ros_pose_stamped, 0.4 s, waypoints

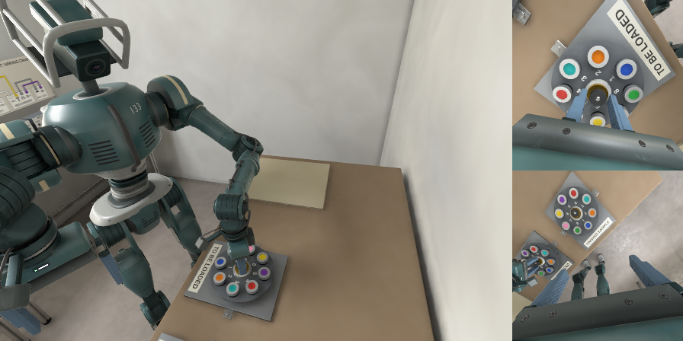R 477 -271 1165, 0 0 -100, -18 -98 0, 110. L 494 44 926, 0 0 -100, -82 57 0, 38. Base. Camera 866 -233 1542, -58 59 -56, 75 66 -9
right_pose: {position: {x: 0.4766, y: -0.2712, z: 1.1649}, orientation: {x: -0.996, y: 0.088, z: 0.000, w: 0.002}}
right_gripper: {position: 0.1100}
left_pose: {position: {x: 0.4935, y: 0.0441, z: 0.9264}, orientation: {x: 0.462, y: -0.887, z: -0.001, w: 0.001}}
left_gripper: {position: 0.0379}
base: {forward: 0.0000, left: 0.0000, turn_left: 0.000}

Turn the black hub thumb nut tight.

right_pose: {position: {x: 0.4766, y: -0.2714, z: 1.1649}, orientation: {x: -0.996, y: 0.088, z: 0.000, w: 0.002}}
left_pose: {position: {x: 0.4931, y: 0.0441, z: 0.9259}, orientation: {x: 0.756, y: -0.654, z: 0.001, w: -0.001}}
base: {forward: 0.0000, left: 0.0001, turn_left: 0.000}
